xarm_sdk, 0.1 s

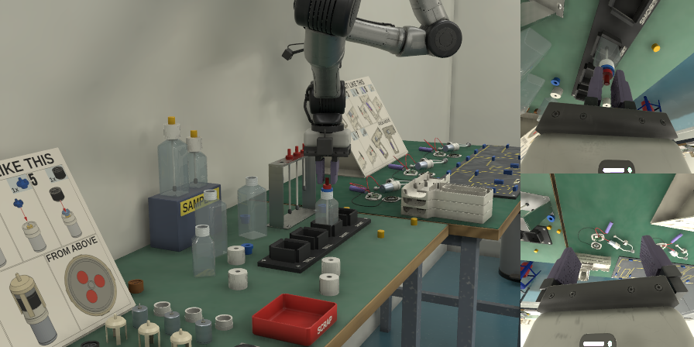R 196 -193 282, 0 0 -100, 0 -100 0, 94. L 159 233 134, 0 0 -100, -100 9 0, 17. Base. Camera 65 1759 479, 15 -96 -21, -99 -15 -2
right.set_servo_cartesian([196.1, -193.2, 281.5, 180.0, 0.0, 0.0])
right.set_gripper_position(850)
left.set_servo_cartesian([158.8, 232.9, 134.4, 180.0, 0.1, -94.9])
left.set_gripper_position(154)
base.move(0.0, 0.0, 0.0)

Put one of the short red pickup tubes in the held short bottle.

left.set_servo_cartesian([158.9, 232.9, 134.4, 180.0, 0.0, -94.9])
left.set_gripper_position(430)
